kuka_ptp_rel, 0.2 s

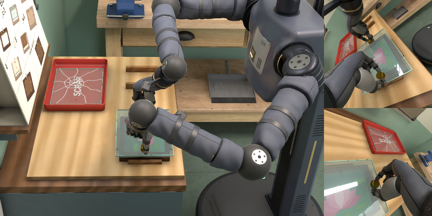R joints 98 -5 -99 83 -106 110 -43, 507 55 68, 0 0 -100, 61 -80 0, 12, tips 14 27 125, 16 64 125, 7 44 69, -9 40 62, -21 40 56. L joints 61 45 -45 85 101 -95 -61, 534 231 67, 0 0 -100, 11 99 0, 12, tips 17 -28 124, 16 -65 125, 6 -45 63, -10 -43 56, -22 -42 51. Torso joints 586. Base. Camera 755 1415 1092, -18 -79 -59, -98 20 3

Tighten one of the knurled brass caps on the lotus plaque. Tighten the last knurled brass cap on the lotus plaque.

R: PTP_REL {A1 1.94, A2 6.73, A3 -1.51, A4 11.08, A5 -6.96, A6 -11.64, A7 -16.49}
R: GRIP(15.2)
R: SET_thumb({thumb_x 0.0, thumb_y -1.9, thumb_z 0.3})
R: SET_index({index_x -0.1, index_y 1.5, index_z 0.2})
L: PTP_REL {A1 -3.74, A2 6.28, A3 0.45, A4 11.20, A5 -7.90, A6 13.03, A7 25.06}
L: GRIP(15.6)
L: SET_thumb({thumb_x -0.6, thumb_y 2.2, thumb_z 0.3})
L: SET_index({index_x 0.0, index_y -1.3, index_z 0.1})
